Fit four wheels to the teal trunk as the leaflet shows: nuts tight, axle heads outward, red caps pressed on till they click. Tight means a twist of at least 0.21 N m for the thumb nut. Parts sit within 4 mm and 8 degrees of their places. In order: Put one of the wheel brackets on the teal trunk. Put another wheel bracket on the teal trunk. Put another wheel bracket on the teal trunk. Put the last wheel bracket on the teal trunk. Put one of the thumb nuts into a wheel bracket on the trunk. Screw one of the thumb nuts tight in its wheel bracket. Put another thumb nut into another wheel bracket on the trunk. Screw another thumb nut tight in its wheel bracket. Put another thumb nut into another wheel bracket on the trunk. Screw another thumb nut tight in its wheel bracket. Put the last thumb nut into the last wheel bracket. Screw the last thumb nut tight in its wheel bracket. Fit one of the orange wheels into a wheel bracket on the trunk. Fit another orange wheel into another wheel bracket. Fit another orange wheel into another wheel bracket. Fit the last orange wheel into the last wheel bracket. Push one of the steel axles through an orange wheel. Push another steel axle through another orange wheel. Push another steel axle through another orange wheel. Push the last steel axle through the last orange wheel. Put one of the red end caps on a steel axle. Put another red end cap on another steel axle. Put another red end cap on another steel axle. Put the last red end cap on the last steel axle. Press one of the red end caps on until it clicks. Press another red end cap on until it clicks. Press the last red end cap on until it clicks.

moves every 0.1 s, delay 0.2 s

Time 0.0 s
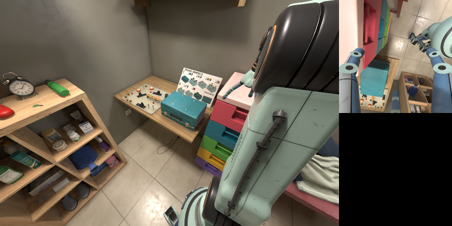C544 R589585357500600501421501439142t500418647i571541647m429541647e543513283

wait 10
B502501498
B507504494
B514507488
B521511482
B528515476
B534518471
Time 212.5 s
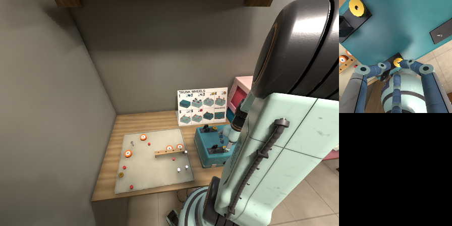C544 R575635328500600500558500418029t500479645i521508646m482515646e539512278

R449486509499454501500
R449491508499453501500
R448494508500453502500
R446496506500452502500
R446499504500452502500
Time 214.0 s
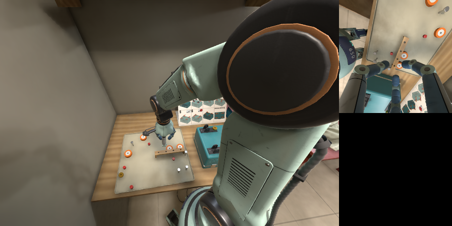C544 R494630331501600500501500600033t500475647i522512647m479513646e529512276

R453523483500460502500
R454525481500462501500
R456526481499464501500
R457528480499465501500
R458530480499467501500
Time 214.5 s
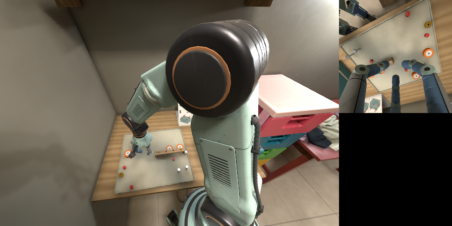C544 R466642321501600501425500567033t500475647i522512647m479513646e514518285

R460531481499470501500
R460533482500472501500
R460535483500474501500
R463535486500478501500
R466534489499482501500
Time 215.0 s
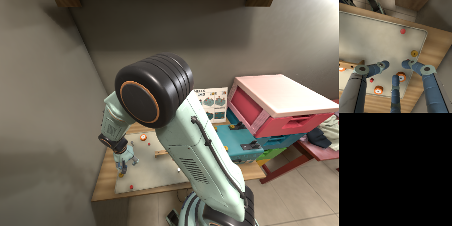C544 R443658311501600500401501512033t500475647i522512647m479513646e493529289

R474530493499487501500
R486524497500493501500
R495515499
R498507499
R500502500500500501500
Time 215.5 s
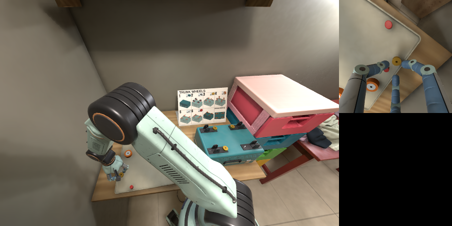C544 R428674306501600500401501483033t500476647i522512647m479513646e477543290

hold
hold
hold
R500506500
R500512499
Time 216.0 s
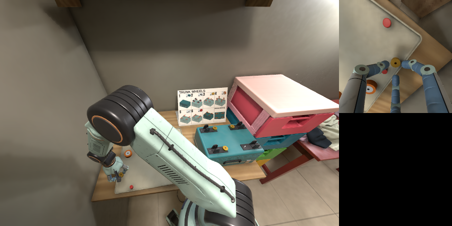C544 R427677305500600500402500482033t500476647i522512647m479513646e476544290

R500514500
R500512500
R501511500
R501509500
R500505500
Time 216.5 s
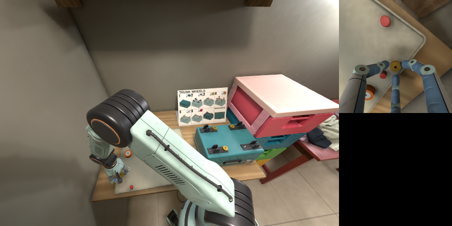C544 R427682305500600500402500482033t500476647i522512647m479513646e474548291

hold
hold
Rt500505500i496498500m503498501
hold
Rt500505500i495498500m503497500
Rt500505500i495498500m505497500
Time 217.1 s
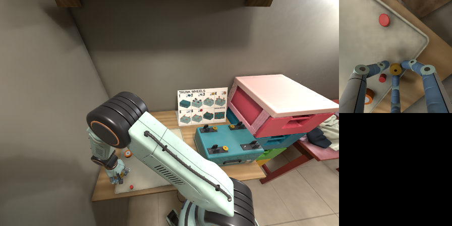C544 R427685305500600500402500482032t500476647i521512647m479513646e472549291

Rt500503500i496498500m505497500
Rt500501499i499499499m501499499
Rt500506497i493496496m507496496
Rt500511495i487492493m513493493
R500499500t500514494i483490491m517490491
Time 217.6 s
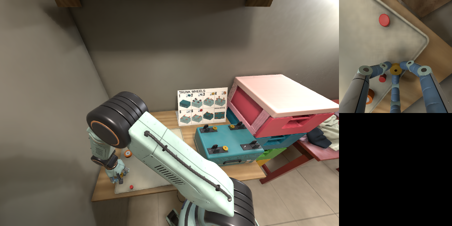C544 R427685305500600500402500482024t500481647i517510647m482510647e473549291

R501490500
R504479501500499500500
R515471503500498500500i484492491
R527468506500498500500
R534465509500498500500
